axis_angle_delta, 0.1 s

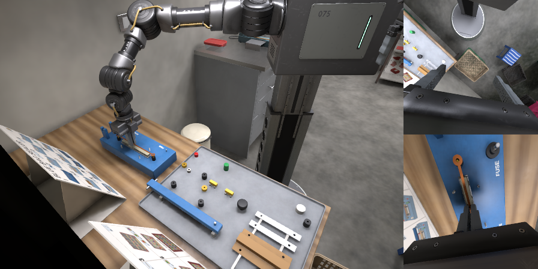R 218 -733 89, 0 0 -100, -84 55 0, 4. L 296 112 466, 0 0 -100, 0 100 0, 110. Camera 922 -393 714, -77 -5 -64, -5 100 -2

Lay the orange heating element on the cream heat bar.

right position: 0.0 0.0 -0.5; gripper: 0.0
left position: 0.0 0.0 0.0; rotation: -0.13 0.13 0.98 0.1
